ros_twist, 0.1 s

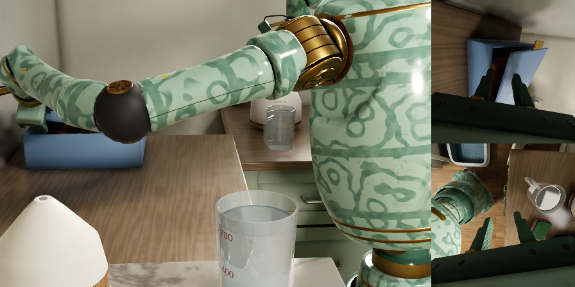R 372 -99 149, 0 0 -100, 91 -42 0, 40. L 610 448 116, 60 -47 -64, 42 -49 76, 34. Base. Camera -543 1049 460, 69 -66 -31, -69 -72 0

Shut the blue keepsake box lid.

right_twist: {linear: {x: 0.000, y: 0.000, z: 0.000}, angular: {x: 0.00, y: 0.00, z: 0.00}}
right_gripper: {position: 0.040}
left_twist: {linear: {x: -0.011, y: 0.010, z: 0.001}, angular: {x: 0.31, y: 0.40, z: 0.05}}
left_gripper: {position: 0.040}
cmd_vel: {linear: {x: 0.000, y: 0.000}, angular: {z: 0.00}}
